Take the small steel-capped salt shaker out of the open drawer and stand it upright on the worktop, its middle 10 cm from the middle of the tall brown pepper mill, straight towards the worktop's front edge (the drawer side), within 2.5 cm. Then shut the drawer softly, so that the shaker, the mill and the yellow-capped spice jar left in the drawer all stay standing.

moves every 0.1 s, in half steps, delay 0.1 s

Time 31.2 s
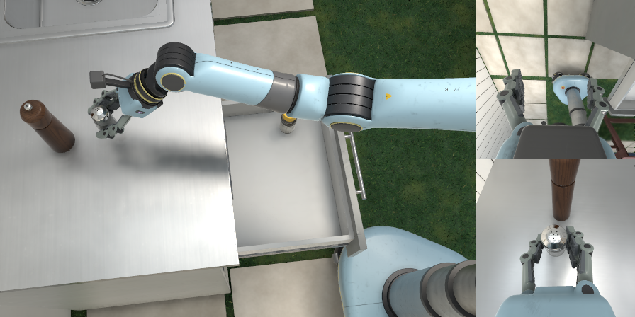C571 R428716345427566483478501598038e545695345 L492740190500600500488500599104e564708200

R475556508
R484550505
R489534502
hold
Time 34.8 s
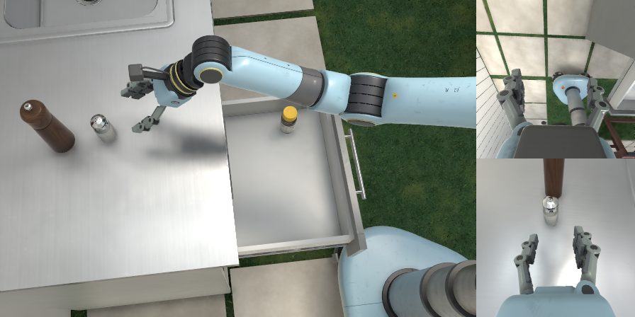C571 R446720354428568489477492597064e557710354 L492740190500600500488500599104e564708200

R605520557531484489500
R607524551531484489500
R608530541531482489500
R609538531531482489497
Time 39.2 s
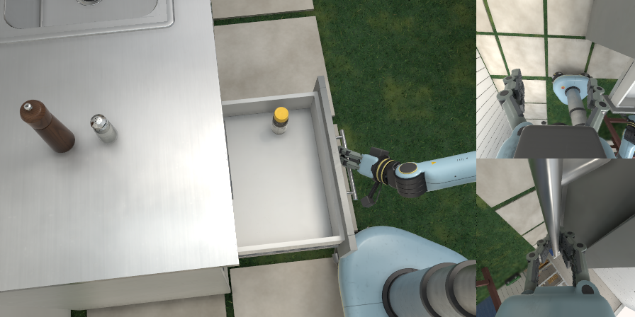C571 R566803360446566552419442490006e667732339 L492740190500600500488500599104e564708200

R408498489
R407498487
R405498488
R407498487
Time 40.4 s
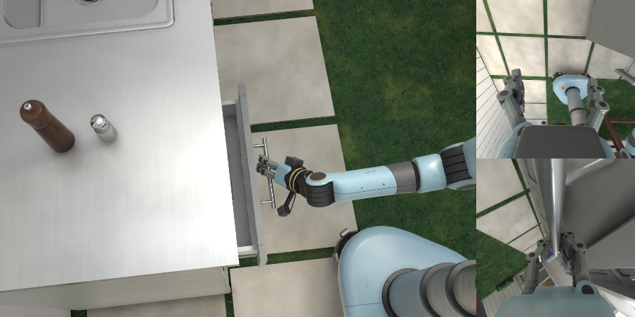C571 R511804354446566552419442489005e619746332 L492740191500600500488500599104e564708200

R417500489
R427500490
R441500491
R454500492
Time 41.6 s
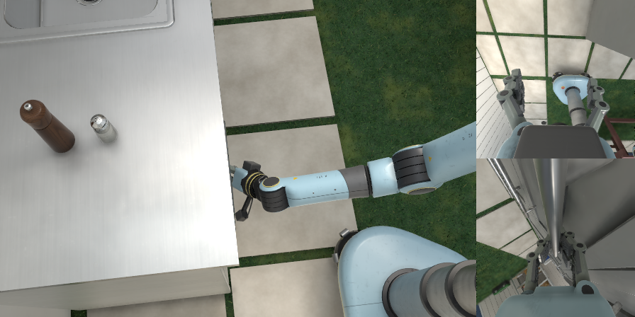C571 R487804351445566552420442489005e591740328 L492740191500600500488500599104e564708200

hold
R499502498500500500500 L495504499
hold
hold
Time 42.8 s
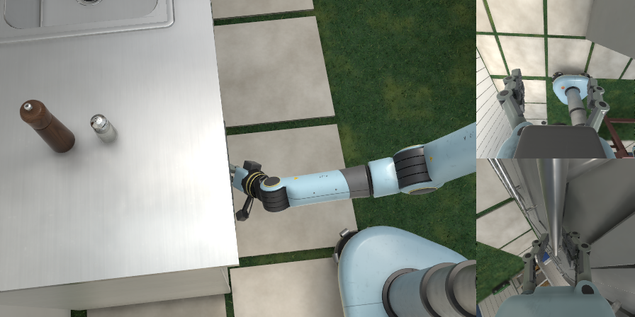C571 R487803351445566552420442489026e591740328 L492740191500600500488500599104e564708200

R516484484497504499500
R530472473497504499512
R543466470
R555470475502500499536
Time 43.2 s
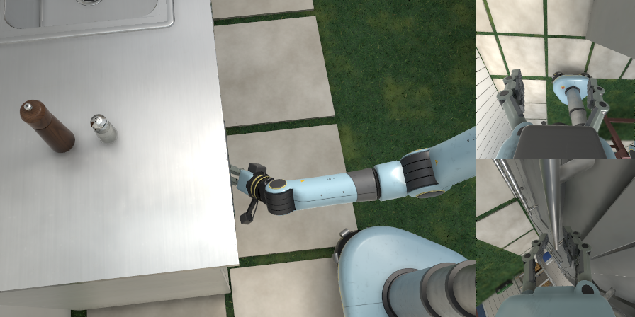C571 R490800348446567551419442491029e595742326 L492740191500600500488500599104e564708200

R568474481
R575480486502500499534
R571484491
R553488492
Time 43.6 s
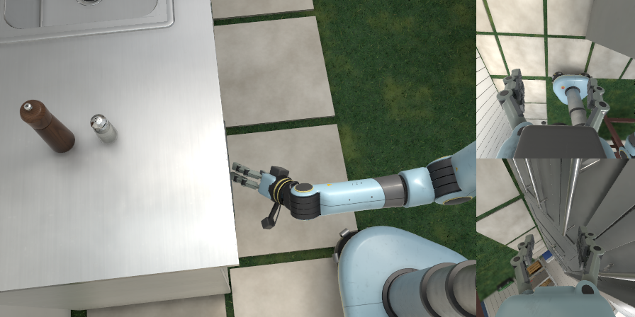C571 R505793343446567551419442490083e610745323 L492740191500600500488500599104e564708200

R527496495
L495504499
hold
hold
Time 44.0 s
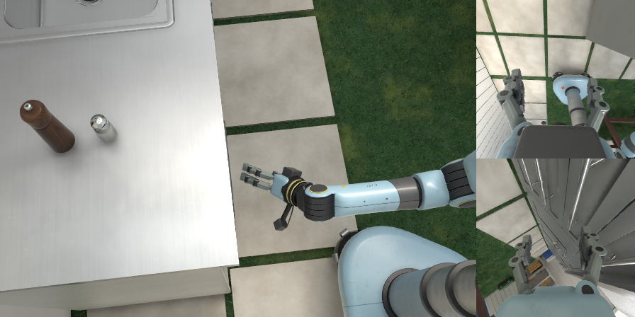C571 R511791343446566552419442490083e618746322 L492740190500600500488500599104e564708200

hold
hold
hold
hold
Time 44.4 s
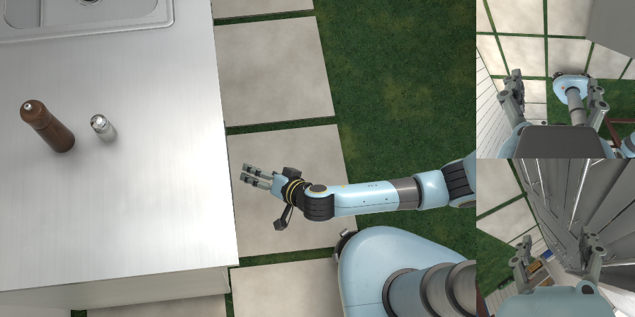C571 R511791343446566552419442490083e618746322 L492740190500600500488500599104e564708200

hold
hold
hold
hold
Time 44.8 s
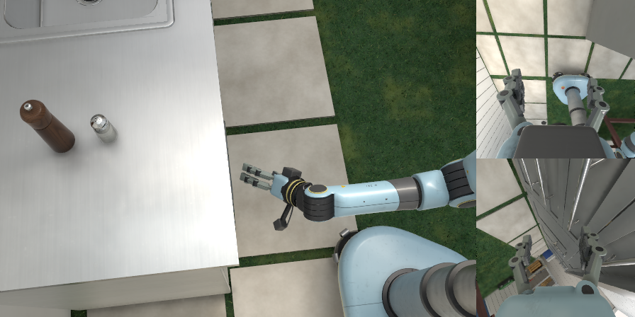C571 R511791343446566552419442490083e618746322 L492740190500600500488500599104e564708200

hold
hold
hold
hold
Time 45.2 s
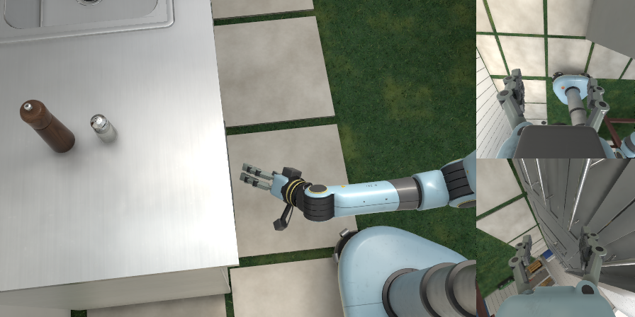C571 R511791343446566552419442490083e618746322 L492740190500600500488500599104e564708200

hold
hold
hold
hold
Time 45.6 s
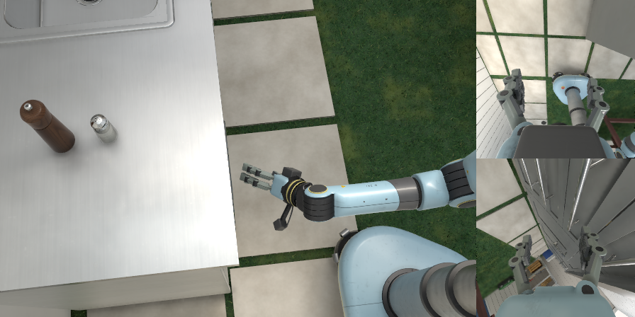C571 R511791343446566552419442490083e618746322 L492740190500600500488500599104e564708200

done
